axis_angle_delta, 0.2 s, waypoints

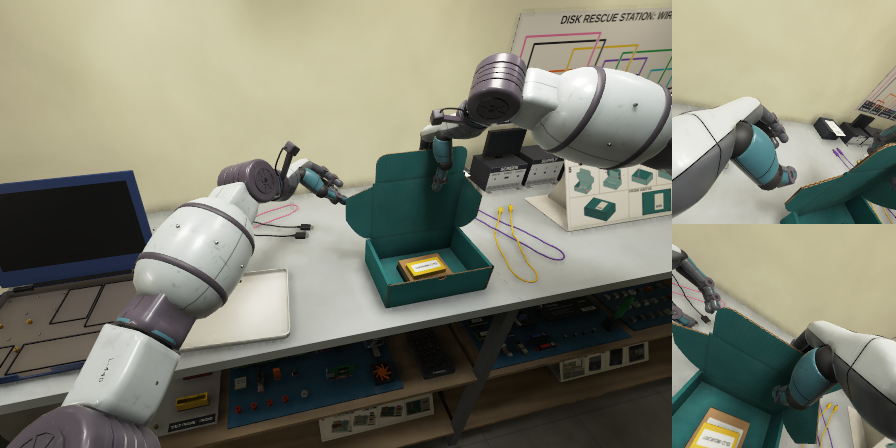R 866 -28 224, 1 0 -100, 100 0 1, 29, tips 22 33 153, 29 82 155, 6 82 155. L 924 185 185, 1 -82 -57, -100 -1 0, 46, tips 21 -25 153, 30 -91 154, 6 -91 154. Base. Camera 249 325 586, 80 -16 -58, -21 -98 -2

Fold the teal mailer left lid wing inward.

right position: 0.0 0.0 0.0; gripper: 2.0; thumb: 0.0 0.3 0.0; index: 0.0 -0.6 0.0; middle: 0.0 -0.6 0.0
left position: 0.0 0.0 0.0; gripper: 4.6; thumb: 0.0 0.0 0.0
base: 0.0 0.0 0.0
